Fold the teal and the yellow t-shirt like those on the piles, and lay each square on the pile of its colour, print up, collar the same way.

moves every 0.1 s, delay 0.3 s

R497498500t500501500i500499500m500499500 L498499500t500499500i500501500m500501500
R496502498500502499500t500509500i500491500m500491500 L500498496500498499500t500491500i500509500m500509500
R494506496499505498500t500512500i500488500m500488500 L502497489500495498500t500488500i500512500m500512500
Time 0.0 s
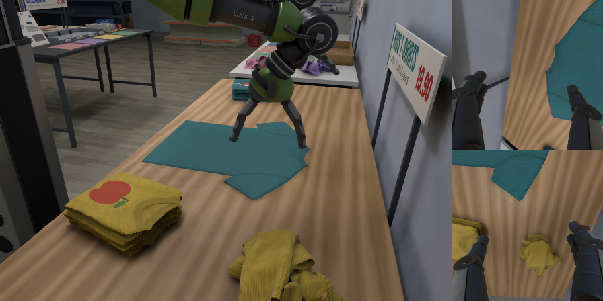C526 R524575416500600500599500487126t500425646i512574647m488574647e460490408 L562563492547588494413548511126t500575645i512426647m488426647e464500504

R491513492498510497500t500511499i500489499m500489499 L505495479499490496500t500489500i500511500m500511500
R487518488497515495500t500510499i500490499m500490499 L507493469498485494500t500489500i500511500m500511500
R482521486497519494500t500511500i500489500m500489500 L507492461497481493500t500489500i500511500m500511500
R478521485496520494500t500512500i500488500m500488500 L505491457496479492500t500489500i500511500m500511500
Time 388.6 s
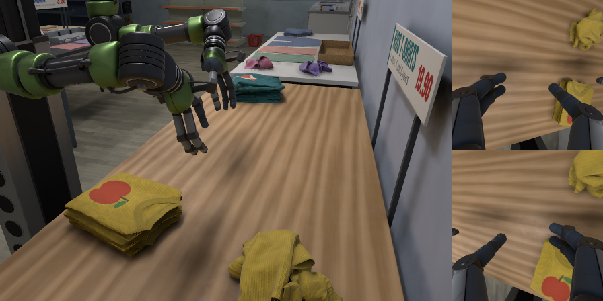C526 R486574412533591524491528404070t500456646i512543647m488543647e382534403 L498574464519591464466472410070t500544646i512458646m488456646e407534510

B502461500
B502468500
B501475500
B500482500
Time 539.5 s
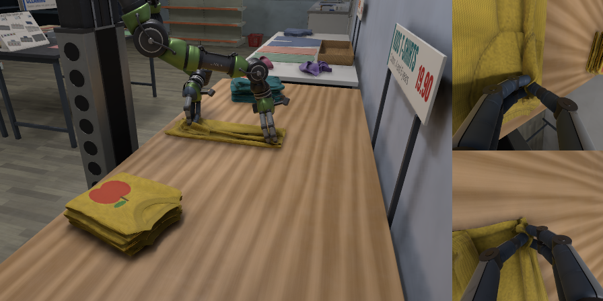C526 R539617509516579441466449421000t500493645i512505648m488504646e443537512 L467615538495578438470439426000t500508645i512496646m488495647e414539630

R499500499 L499500499
hold
L498500499
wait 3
R498499496501500500500
R497500493502500501500
R496500490503500501500
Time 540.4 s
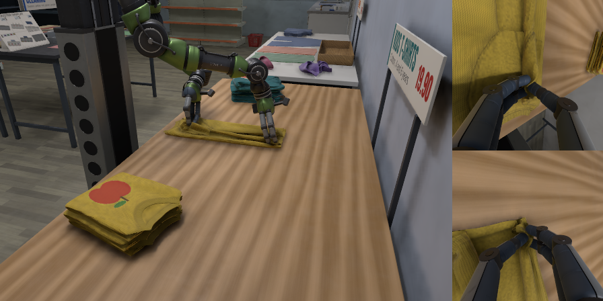C526 R539618508516579441466449421000t500493645i512505648m488504646e443537512 L467615538495578438470439426000t500508645i512496646m488495647e415539630

R497500491
R497500493502500500500
hold
hold
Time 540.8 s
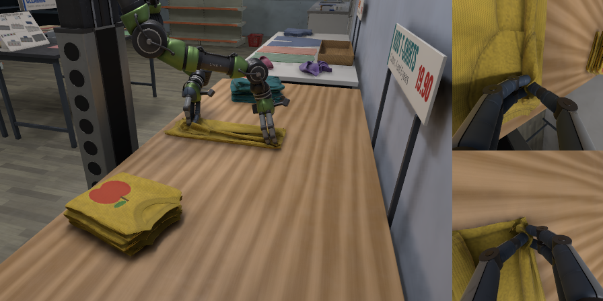C526 R538618506516581443467450420000t500493645i512505648m488504646e443537511 L467615538495578438470439426000t500508645i512496646m488495647e415539630

hold
R500499501t500533478 L500499502501500500500t500468478i500525485
R500498502t500521486i500482489m500486491 L501498503502500499500t500477486i500515491m500517490
R500497504t500498497i500505497m500507499 L501497505503500499500t500498496i500496498m500497497
R500497504t500480500i500521499m500522501 L501496505504500498500t500514500i500483500m500483500
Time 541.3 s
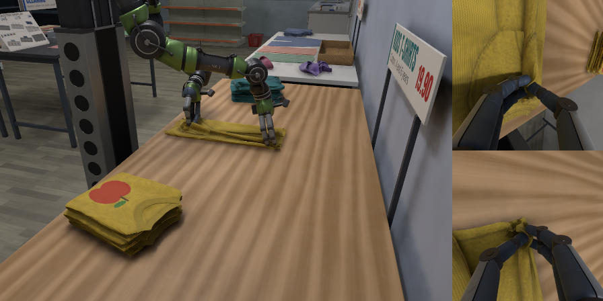C526 R538618505516582444467451419000t500493645i512505648m488504646e442537511 L467615538495578438470439426000t500508645i512496646m488495647e415539630

R501495504t500476501i500523499m500524501 L501494505504500498500t500517501i500481501m500481500
R501494504t500480502i500519501m500519501 L501493505505500499500t500517502i500483501m500484501
R501493504t500492500i500508500m500508500 L501491505505500499500t500507501i500493501m500493501
R500492505m500502500 L500489505505500498500t500501500m500499500
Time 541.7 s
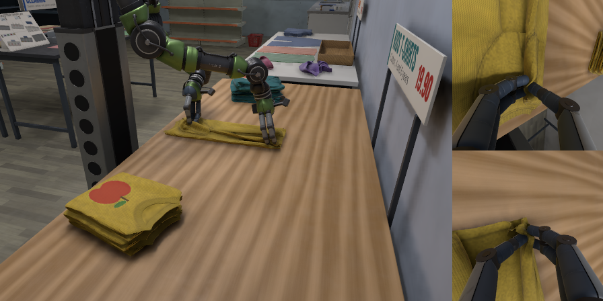C526 R538617506516582444467451419016t500483644i512516646m488516646e442537511 L468614540496580441469442424011t500515644i512487646m488487646e413538630

R500489504503499499500 L500487505505500496500m500501500
R500485504505499499500 L499484505506502494500i500501500
R500479504509498498500 L500479505507504491500
R501475504512498497500 L500475504509507487500
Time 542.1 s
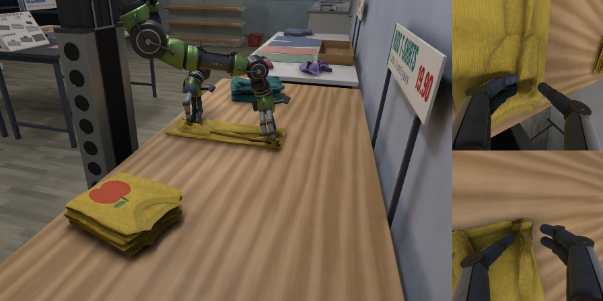C526 R539615508516582444467451419041t500470645i512528646m488529647e442537511 L468611541498584445469447421032t500525645i512476647m488476647e411537632

R500475502514498496500 L500477503509509485500
R499478500515497496500 L499481501508512485500
R498482498514497496500 L499486499506514486500
R497485497513497497500 L499490498505515487500
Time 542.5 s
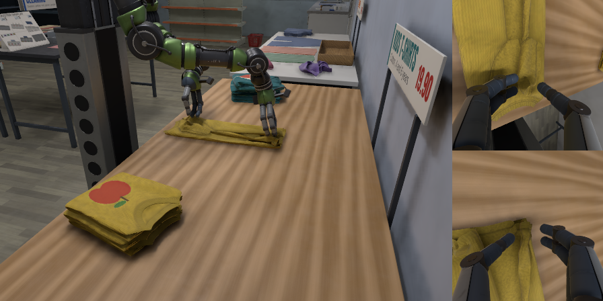C526 R539609509519586453467461414041t500470645i512528646m488529647e438539509 L469605543504588452459458419031t500525645i512477647m488477646e410536636

R497488496512497498500 L499492497505516487500
R496489494511497499500 L498494497505517488500
R495491494511496499500 L498495497505517489500
R495492494510496499500 L498495497504517489500
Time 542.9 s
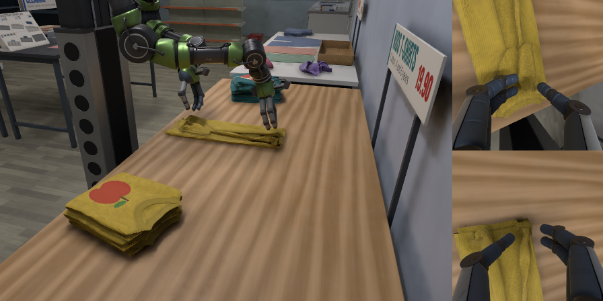C526 R539603509524592468469476408041t500470645i512528646m488529647e434540507 L469600543512590458442472424031t500525645i512477647m488477646e412536638

R495492493509496499500 L498496496504518489500
R495492494509496499500 L498496496505518489500
R495493494509496499500 L498497496505518490500
R495493494509496499500 L498498496505518490500
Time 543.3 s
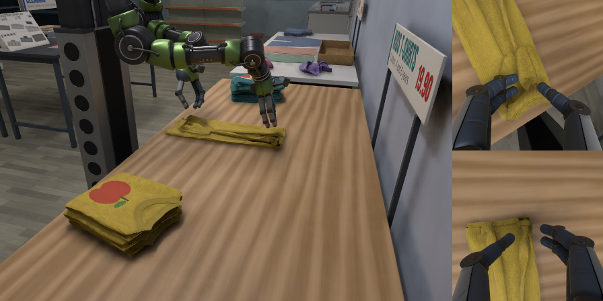C526 R538600508526595481473488405041t500470645i512528646m488529647e433541505 L469599542516590460425484435031t500525645i512477647m488477646e415537638

R495493494508496499500 L498499496505518491500
R495493493508496499500 L498499495506518491500
R495494494507496499500 L498499495506518491500
R495494494507497499500 L497500495506518491500
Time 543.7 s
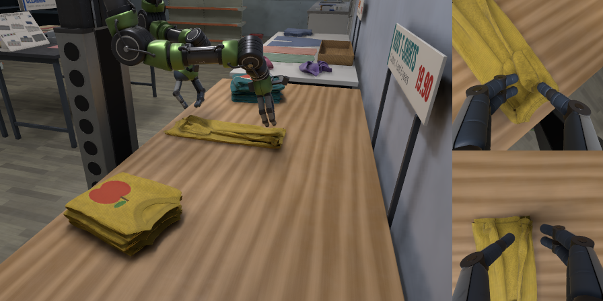C526 R537598506527596491477498403041t500470645i512528646m488529647e432541503 L468598541518590461412497452031t500525645i512477647m488477646e419538637

R495494495506497499500 L496501495506518491500
R495494495506497499500 L496501495506518491500
R495495495506496499500 L495501495506518491500
R494495495506496499500 L495501495506519492500
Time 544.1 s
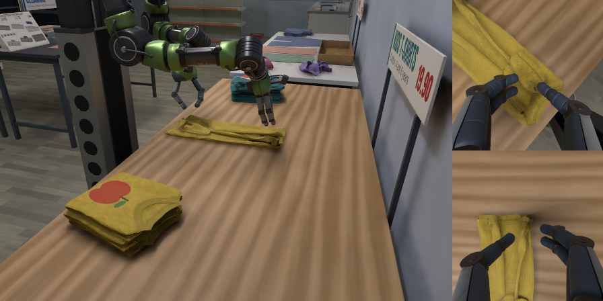C526 R536596504529596500481506402041t500470645i512528646m488529647e431541501 L468598539520591463405509471031t500525645i512477647m488477646e423540634

R494495495505496499500 L495502494506519492500
R494495494505496499500 L494503494506519492500
R495495495504496499500 L494503494506518492500
R495496495504497500500 L494504495506518493500
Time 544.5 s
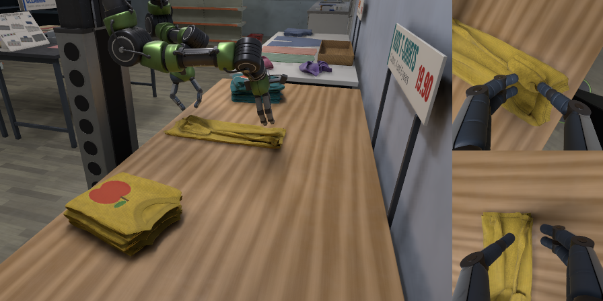C526 R534594502529595508485513402041t500470645i512528646m488529647e431541500 L467599538521591465402520492031t500525645i512477647m488477646e428541632

R495497496503497500500 L495503495506516494500
R496498497503498500500 L496502496505513495500
R497498498 L497501498
hold
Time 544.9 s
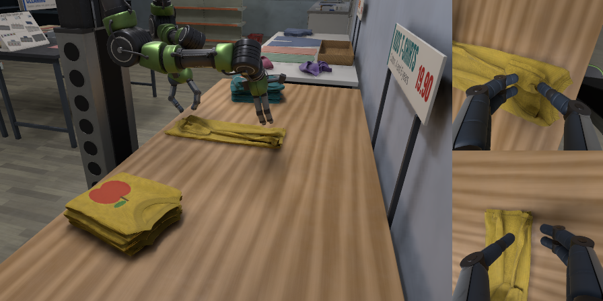C526 R533593501530594514489518402041t500470645i512528646m488529647e431541499 L465600536522592467405528514031t500525645i512477647m488477646e431542628

hold
hold
hold
hold
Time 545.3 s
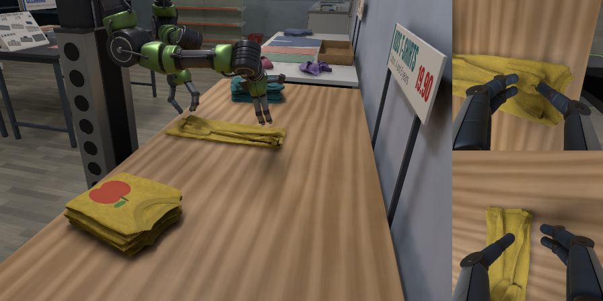C526 R532593500530594516491520402041t500470645i512528646m488529647e431541499 L464600535523592468408531524031t500525645i512477647m488477646e433542627

hold
R499499501
L499500500
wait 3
L499503500502501501500t500499500i500502500m500501500
L498507499504502502500t500495499i500505499m500504499
L497512497507503504500t500498500i500502500m500501500
L496516496509504505500t500500501i500499500
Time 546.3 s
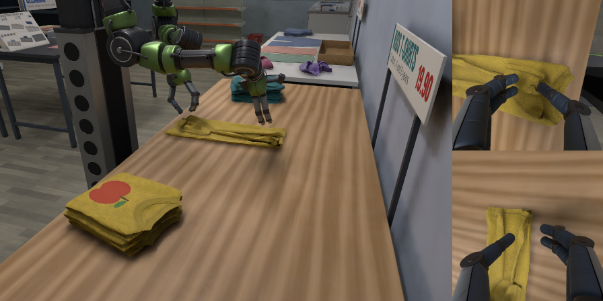C526 R532593500529594516491520402041t500470645i512528646m488529647e431541499 L464601535522592469408530524030t500524645i512477647m488477646e433542627

L495519496511504506500i500498500
L495522496511504506500t500501500
L496525497509503505500
L497526499
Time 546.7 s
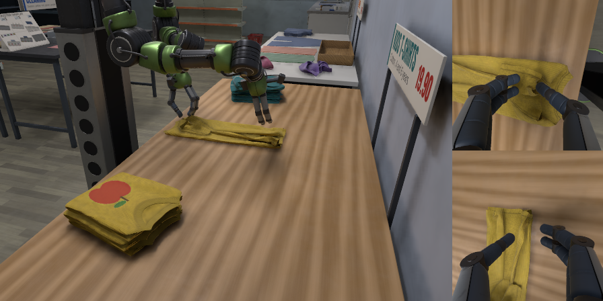C526 R532593500529594516491520402041t500470645i512528646m488529647e431541499 L463605534516596476407523530027t500523646i512478647m488479646e436543621

L498523500
L499518501
L499511501
hold
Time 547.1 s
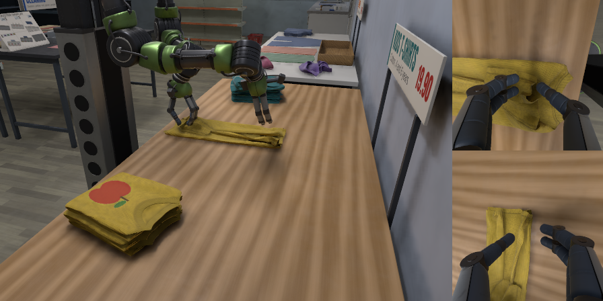C526 R532593500529594516491520402041t500470645i512528646m488529647e431541499 L462614533511598484407516534028t500523645i512478646m488478646e438544615

hold
hold
hold
L500500500t500496500i500505500m500505500
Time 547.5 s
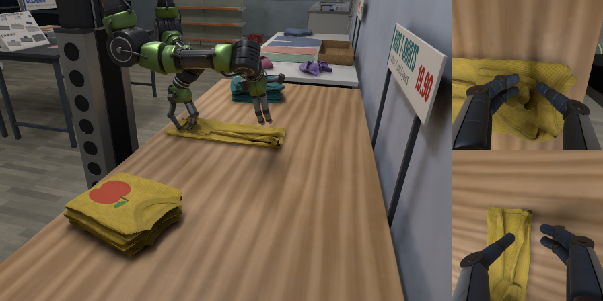C526 R532593500529594516491520402041t500470645i512528646m488529647e431541499 L462617533511598484407516534028t500523645i512478646m488478646e438544614

L501501500
L501502500t500496500
L501502500t500496500i500505500m500505500
Lt500496500i500505500m500505500
L501500500t500496500i500505500m500505500
Lt500496500i500505500m500505500
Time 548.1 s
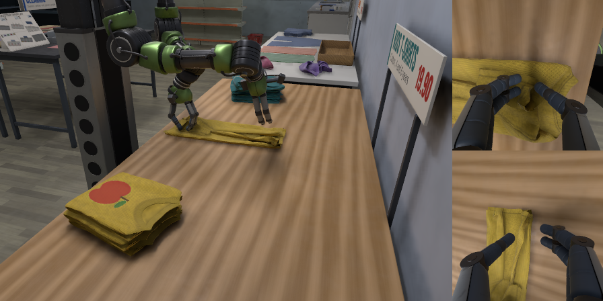C526 R532593500529594516491520402041t500470645i512528646m488529647e431541499 L463617533511598484407516534019t500519645i512483646m488483646e438544614

L501500500t500496500i500505500m500505500
Lt500496500i500505500m500505500
L501500500t500496500i500505500m500505500
Lt500496500i500505500m500505500
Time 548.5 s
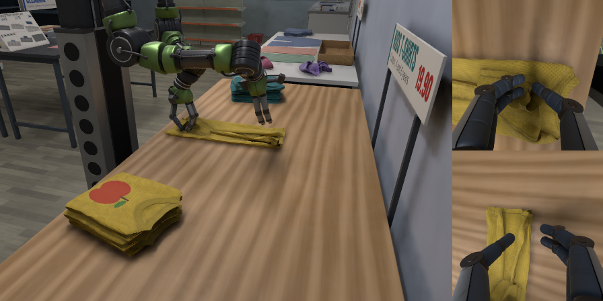C526 R532593500529594516491520402041t500470645i512528646m488529647e431541499 L463617533511598484407516534009t500514645i512488647m488489647e439544614

L501499500t500495500i500505500m500505500
Lt500495500i500505500m500506500
L501500500t500495500i500506500m500506500
L500500500t500494500
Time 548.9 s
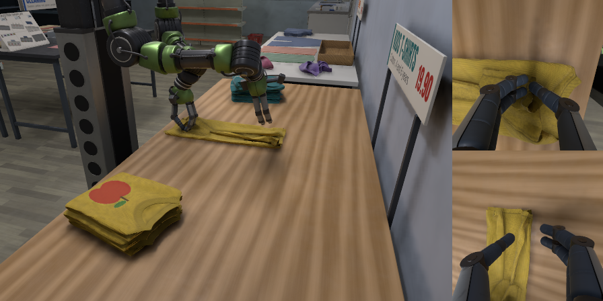C526 R532593500529594516491520402041t500470645i512528646m488529647e431541499 L464617533511598484407516534000t500509645i512494647m488494647e439544613

Lt500497499i500502499m500504498
Lt500484492i500513494m500515493
Lt500472482i500522487m500524486
Lt500465475i500528482m500530481
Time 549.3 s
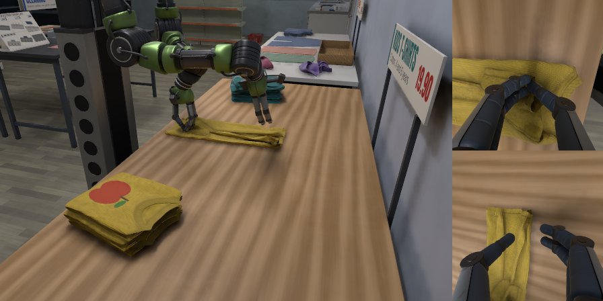C526 R532593500529594516491520402041t500470645i512528646m488529647e431541499 L464617533511598484407516534000t500508647i512497648m488495649e439544613

Lt500467477i500525484
Lt500472480i500523485m500527483
Lt500481486i500516489m500519488
Li500514491m500515491
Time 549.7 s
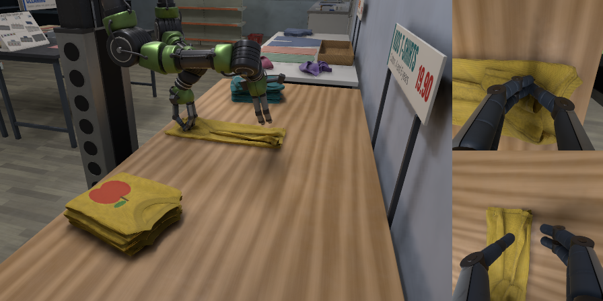C526 R532593500529594516491520402041t500470645i512528646m488529647e431541499 L464617533511598484407516534000t500497641i512505644m488502645e439544613

Lm500515490
L500495503499501499500
L501487506496502498500
L503480509494503496500
L503477511493503496500
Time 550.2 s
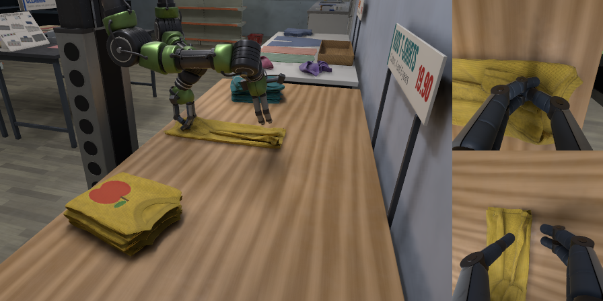C526 R532593500529594516491520402041t500470645i512528646m488529647e431541499 L464617533512598483407517534000t500492638i512510641m488508642e439544613

L503480509494502496500
hold
hold
Lt500513507i500486505m500487505
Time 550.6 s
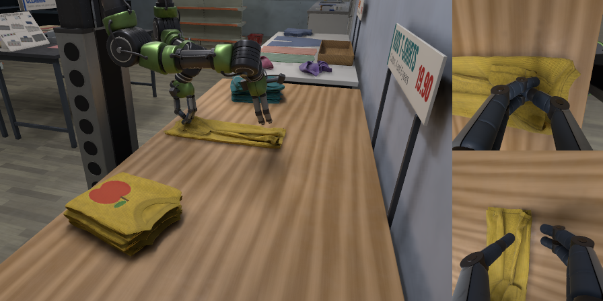C526 R532593500530594516491520402041t500470645i512528646m488529647e431541499 L465611535515596476409523535000t500492638i512510641m488509642e436544620

hold
Li500488505m500489504
hold
hold
